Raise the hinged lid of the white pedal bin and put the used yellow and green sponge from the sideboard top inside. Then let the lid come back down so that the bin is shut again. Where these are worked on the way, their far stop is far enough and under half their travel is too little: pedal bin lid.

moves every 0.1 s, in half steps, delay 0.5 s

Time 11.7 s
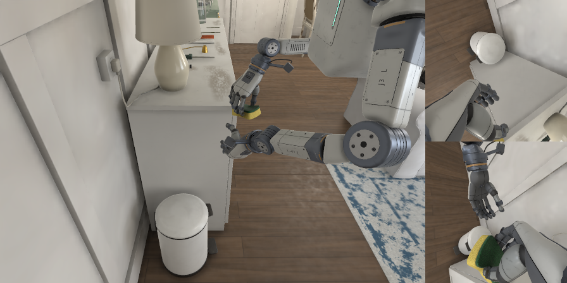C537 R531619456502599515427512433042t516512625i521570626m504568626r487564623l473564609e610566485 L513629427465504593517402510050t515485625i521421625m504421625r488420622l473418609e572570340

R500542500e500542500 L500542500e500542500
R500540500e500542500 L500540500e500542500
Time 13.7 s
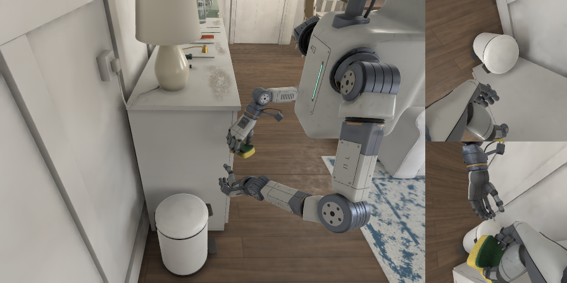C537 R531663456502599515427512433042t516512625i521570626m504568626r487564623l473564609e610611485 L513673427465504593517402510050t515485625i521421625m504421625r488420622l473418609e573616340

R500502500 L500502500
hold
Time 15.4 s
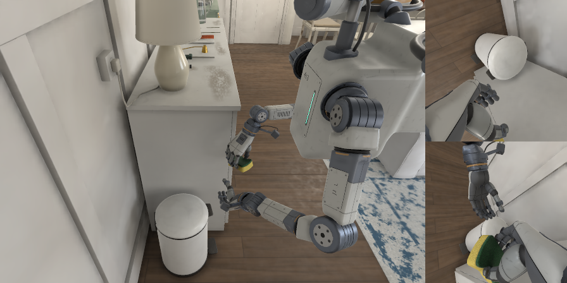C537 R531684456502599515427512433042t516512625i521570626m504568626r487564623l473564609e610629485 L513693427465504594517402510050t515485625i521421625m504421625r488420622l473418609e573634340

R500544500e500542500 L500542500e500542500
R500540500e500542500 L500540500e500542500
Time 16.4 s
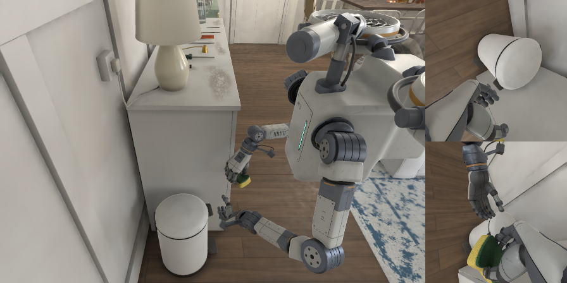C537 R531706456502599515427512433042t516512625i521570626m504568626r487564623l473564609e610652485 L513716427465504593517402510050t515485625i521421625m504421625r488420622l473418609e572657340

R500540500e500542500 L500540500e502542500
R500542500e500542500 L500542500e500542500
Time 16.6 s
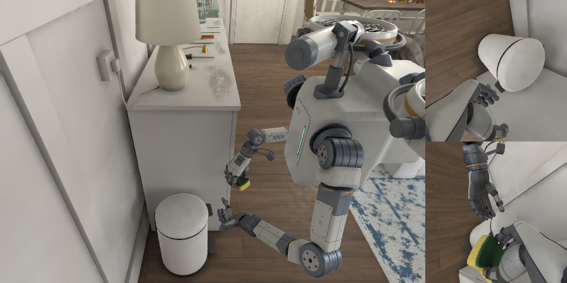C537 R531711456502599515427512433042t516512625i521570626m504568626r487564623l473564609e610657485 L513721427465504593517402510050t515485625i521421625m504421625r488420622l473418609e572661340

R500542500e500542500 L500542500e500542500
R500540500e500540500 L500540500e500542500
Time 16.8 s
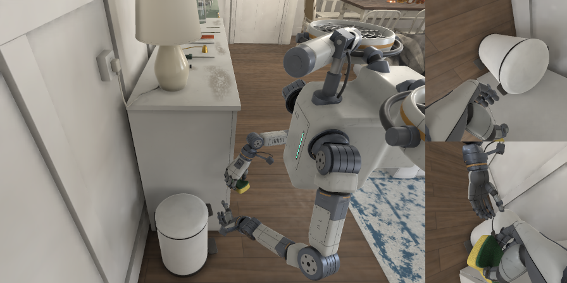C537 R531716456502599515427512433042t516512625i521570626m504568626r487564623l473564609e610661485 L513725427465504593517402510050t515485625i521421625m504421625r488420622l473418609e572666340

R500538500e500540500 L500540500e500540500
R500540500e500540500 L500540500e500540500
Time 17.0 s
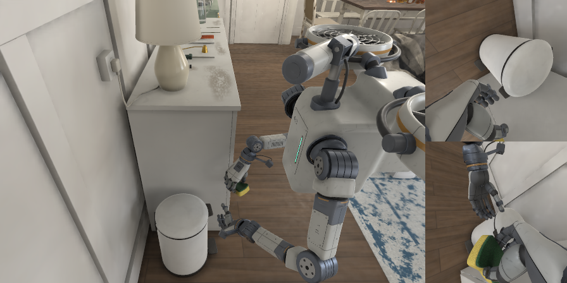C537 R531720456502599515427512433042t516512625i521570626m504568626r487564623l473564609e610666485 L513730427465504593517402510050t515485625i521421625m504421625r488420622l473418609e572670340

R500540500e500540500 L500540500e500540500
R500538500e500540500 L500538500e500540500
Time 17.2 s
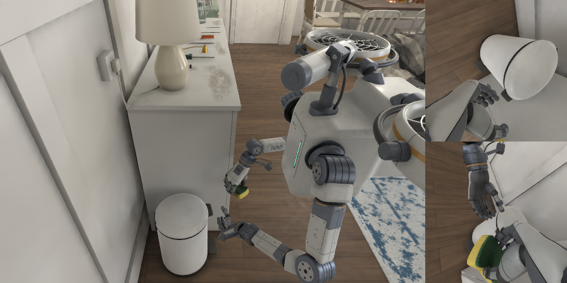C537 R531724456502599515427512433042t516512625i521570626m504568626r487564623l473564609e610670485 L513733427465504594517402510050t515485625i521421625m504421625r488420622l473418609e572675340

R500534500e500540500 L500534500e504540498
R500526500e500538500 L500526500e506538497
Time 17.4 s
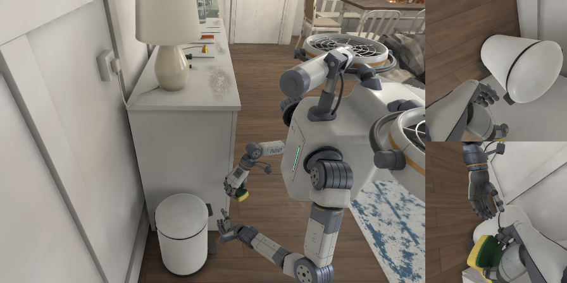C537 R531728456502599515427512433042t516512625i521570626m504568626r487564623l473564609e610675485 L513738427465504594517402510050t515485625i521421625m504421625r488420622l473418609e572679340

R502518500e500526500 L500518500e504524498
R500510500e500510500 Le500510500
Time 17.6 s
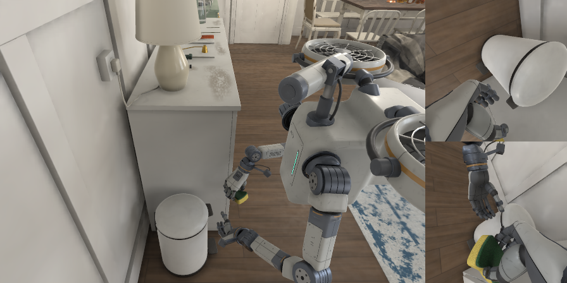C537 R531732456502599515427512433042t516512625i521570626m504568626r487564623l473564609e610679485 L513742427465504593517402510050t515485625i521421625m504421625r488420622l473418609e572684340

Re500502500
L500502500
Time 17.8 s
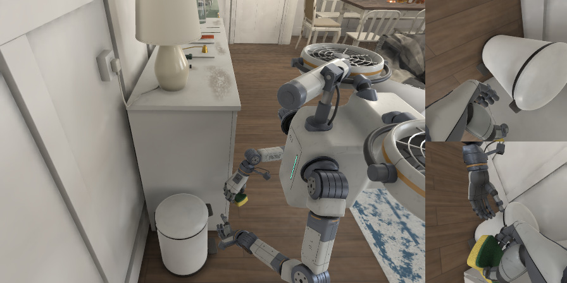C537 R531737456502599515427512433042t516512625i521570626m504568626r487564623l473564609e610684485 L513747427465504593517402510050t515485625i521421625m504421625r488420622l473418609e573688340

hold
hold
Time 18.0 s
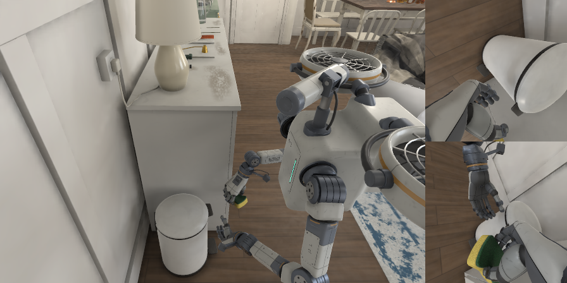C537 R532738456502599515427512433042t516512625i521570626m504568626r487564623l473564609e610687485 L513748427465504594517402510050t515485625i521421625m504421625r488420622l473418609e573691339

L498500504
L488500523
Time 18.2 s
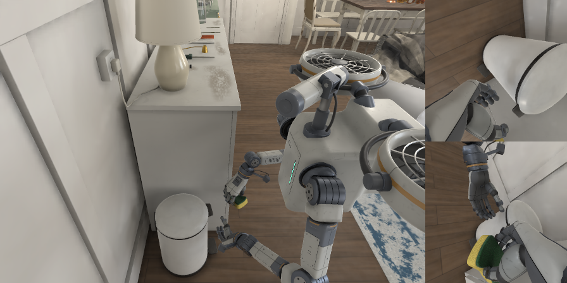C537 R531739456502599515427512433042t516512625i521570626m504568626r487564623l473564609e610687485 L513748427465504593517402510050t515485625i521421625m504421625r488420622l473418609e573692339

L474498545498502502500
L468498563498502504500
L468498571
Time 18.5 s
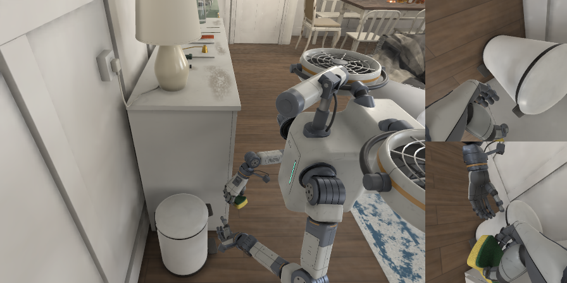C537 R531739456502599515427512433042t516512625i521570626m504568626r487564623l473564609e610687485 L513748427465504593517402510050t515485625i521421625m504421625r488420622l473418609e573692339

L475500560
L482498546498500500500
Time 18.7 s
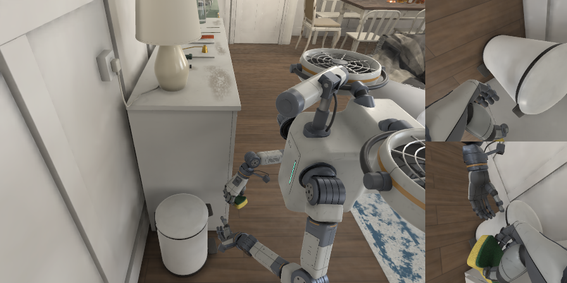C537 R531739456502599515427512433042t516512625i521570626m504568626r487564623l473564609e610687485 L513748428465504593517402511050t515485625i521421625m504421625r488420622l473418609e573693341

L488486527
L493470513
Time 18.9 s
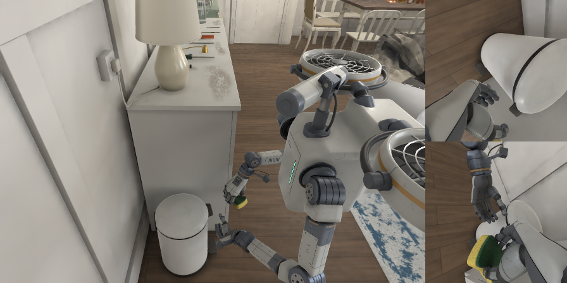C537 R531739456502599515427512433042t516512625i521570626m504568626r487564623l473564609e610687485 L508748436466504594519402511050t515485625i521421625m504421625r488420622l473418609e570695347

L496448502
L492424499e503496484
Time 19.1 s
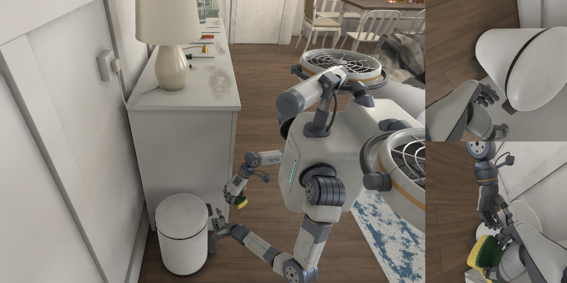C537 R531739456502599515427512433042t516512625i521570626m504568626r487564623l473564609e610687485 L506748443466503594519402511050t515485625i521421625m504421625r488420622l473418609e569697354

L482408498502500502500i500502500e492494481
L473402494502500504500
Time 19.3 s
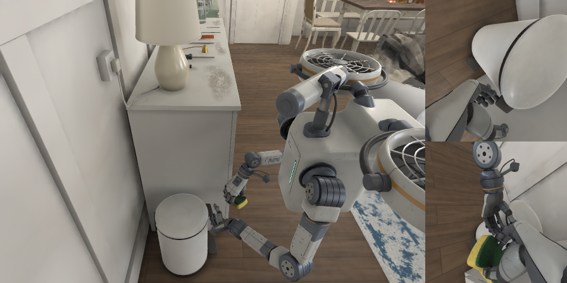C537 R531739456502599515427512433042t516512625i521570626m504568626r487564623l473564609e610687485 L504747446466504594519403511050t515485625i521421625m504421625r488420622l473418609e568698357

L465404493502500504500i500503500e488498501
L457408492502500504500
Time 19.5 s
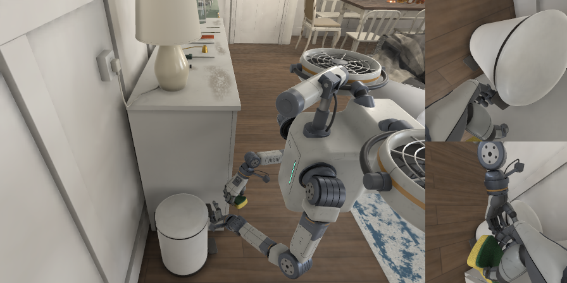C537 R531739456502599515427512433042t516512625i521570626m504568626r487564623l473564609e610687485 L504743446466505594519403512050t515485625i521419625m504421625r488420622l473418609e570698357

L451410490504498504500i501503500
L445412487504498504500
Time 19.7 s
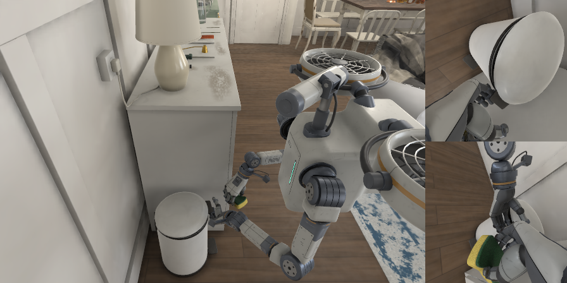C537 R531739456502599515427512433042t516512625i521570626m504568626r487564623l473564609e610687485 L503734446466505594519403512051t515485625i521419625m504421625r488420622l473418609e569697355

L438420485502500504500
L432428486502500504500
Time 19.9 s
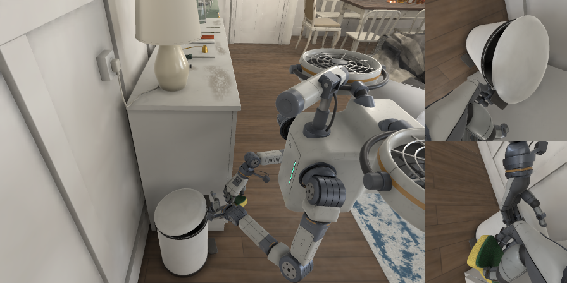C537 R531739456502599515427512433042t516512625i521570626m504568626r487564623l473564609e610687485 L499721445465503594520403511050t515486625i521420626m504421625r488420622l473418609e567697355

L428436484502500504500
L426444483502498504500e438470500
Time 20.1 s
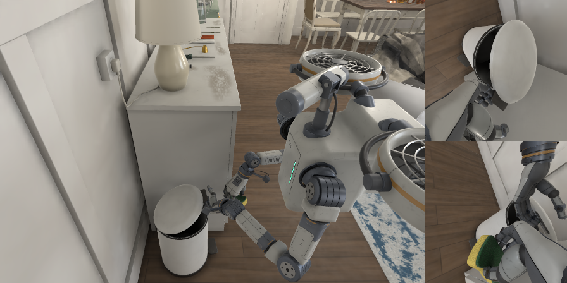C537 R531739456502599515427512433042t516512625i521570626m504568626r487564623l473564609e610687485 L495714445465503594521403511050t515486625i520420626m504421625r488420622l473418609e563696355

L428454484502498504500
L438466485
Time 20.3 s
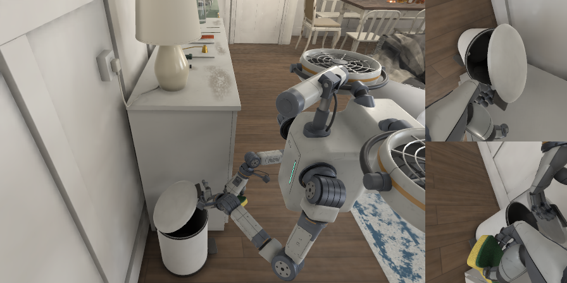C537 R531739456502599515427512433042t516512625i521570626m504568626r487564623l473564609e610687485 L487702443465501594522403509050t515486625i521421626m504421625r488420622l473418609e557694356

L465482491500500502500i500500499
L488494497
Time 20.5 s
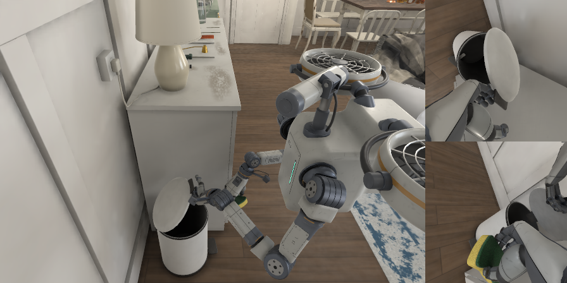C537 R531739456502599515427512433042t516512625i521570626m504568626r487564623l473564609e610687485 L481696441465500593523403508049t515486625i521422626m504421625r488420622l473418609e550692356

Li500499500
Li500498500
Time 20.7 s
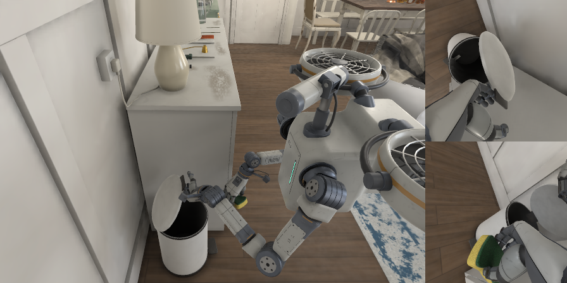C537 R531739456502599515427512433042t516512625i521570626m504568626r487564623l473564609e610687485 L473690440464498593524403508049t515486625i521422626m504421625r488420622l473418609e544688356

hold
Li500498500
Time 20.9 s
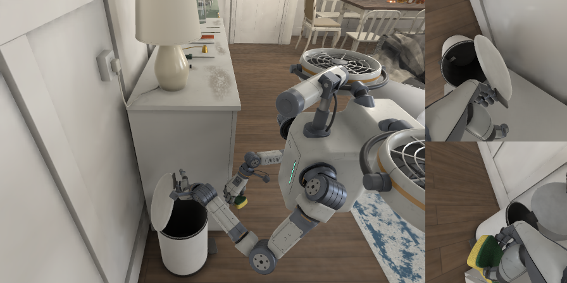C537 R531739456502599515427512433042t516512625i521570626m504568626r487564623l473564609e610687485 L467687438464498593525404507049t515486625i521422625m504421625r488420622l473418609e541686357

hold
L500502500i500499501
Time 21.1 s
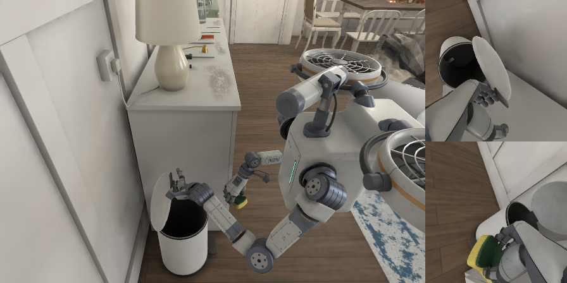C537 R531739456502599515427512433042t516512625i521570626m504568626r487564623l473564609e610687485 L466687438464498593526404507049t515486625i521421625m504421625r488420622l473418609e541686357

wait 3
R481494486502504502500 Li500501500
R457488470502508504500
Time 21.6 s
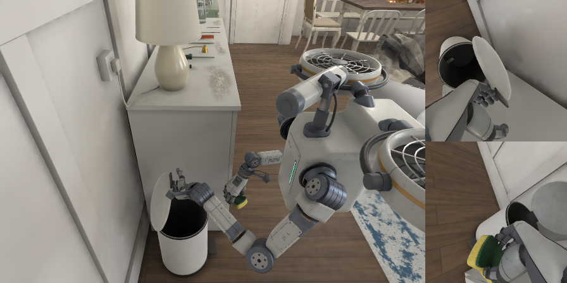C537 R531739456502599515427512433042t516512625i521570626m504568626r487564623l473564609e610687485 L466687438464498593526404508050t515486625i521420625m504421625r488420622l473418609e541686357

R434486460501510506500
R422486455499512506500e423538475
R412490456496512504500e405532492
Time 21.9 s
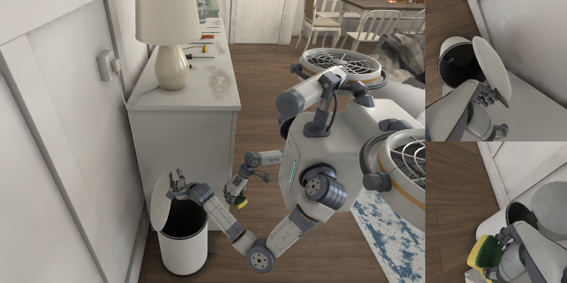C537 R531739456502599515427512433042t516512625i521570626m504568626r487564623l473564609e610687485 L466687438464498593526404508050t515486625i521420626m504421625r488420622l473418609e541686357

R408496462496512502500e401524493
R405502468494510501500e401514493
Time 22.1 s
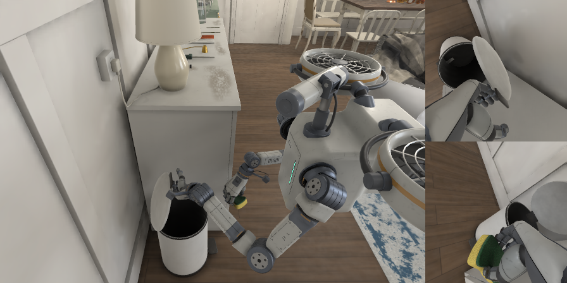C537 R527737453501599516424512436042t516512625i521570626m504568626r487564623l473564609e606691481 L466687438464498593526404508050t515486625i521421626m504421625r488420622l473418609e541686357

R403508475490510499500e401506497
R404516481488510497500e402496505
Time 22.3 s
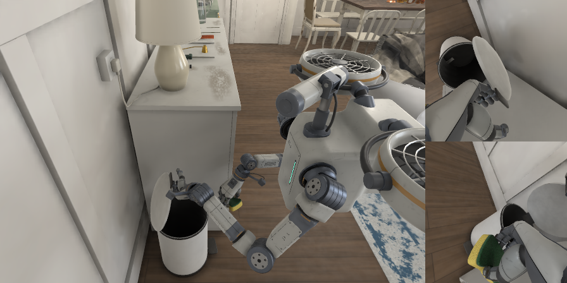C537 R521736449500599516422510438042t516512625i521570626m504568626r487564623l473564609e598695478 L466687438464498593526404508050t515486625i521421626m504421625r488420622l473418609e541686357

R404524485488512495500e407492498
R409538488487512493500e411484496
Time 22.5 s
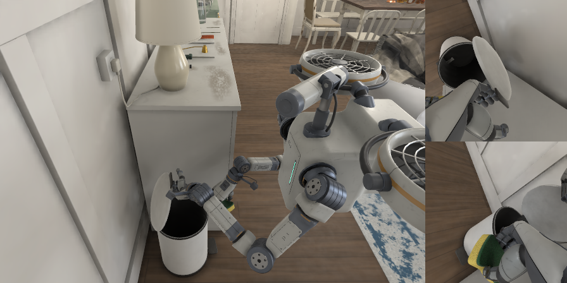C537 R511735445500599515419509442042t516512625i521570626m504568626r487564623l473564609e587698477 L466687438464498593525404508050t515486625i521421626m504421625r488420622l473418609e541686357

R417554491487512491500e415478498
R438570500489514489500e429478496
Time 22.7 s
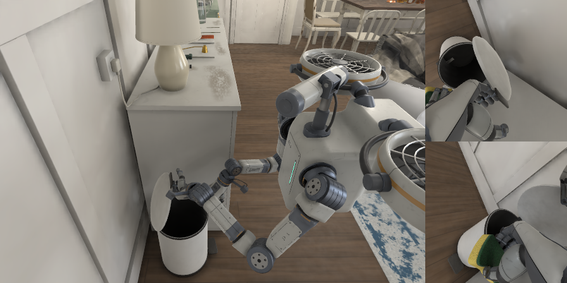C537 R500736441501599512417508445042t516512625i521570626m504568626r487564623l473564609e576698477 L466687438464498593526404508050t515486625i521421626m504421625r488420622l473418609e541686357

R458586506491516487500e441478491
R477596510493518489500e456484480
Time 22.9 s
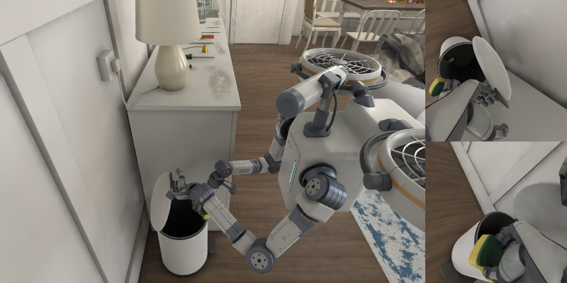C537 R490738439503600508415507448042t516512625i521570626m504568626r487564623l473564609e566697477 L466687438464498593526404508050t515486625i521421626m504421625r488420622l473418609e541686357

R491594513495520490500e469490469
R503590514497522492500
